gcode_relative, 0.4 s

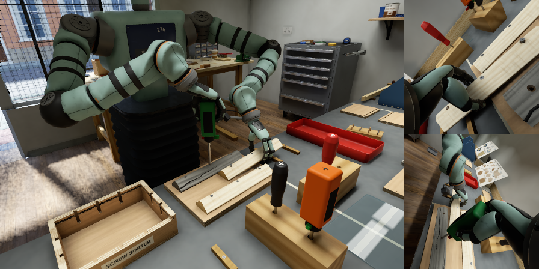R 426 -18 1005, -7 5 -100, 54 84 0, 36, tips 21 16 104, 17 65 105, 3 64 105. L 471 157 841, 0 -1 -100, -100 -2 0, 42, tips 13 -10 105, 18 -65 105, 4 -65 105. Base. Camera 933 -387 1251, -75 51 -43, 58 81 -5

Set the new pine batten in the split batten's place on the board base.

T1 G91 G1 X26.5 Y-15.3 Z0.1 A0.0 B0.0 C0.0 S20.4
T2 G91 G1 X-29.9 Y7.4 Z39.3 A0.0 B0.0 C0.0 S27.4
